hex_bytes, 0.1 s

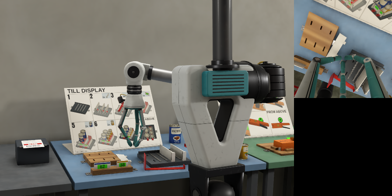R -44 409 1607, 1 100 0, 96 -1 29, 11, tips 0 -12 199, 11 6 199, -10 6 200. Base. Camera 1298, 0 14 99, 100 -2 0

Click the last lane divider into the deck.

81A7A68767F97F2828EF3800800800800800800800800800800800800
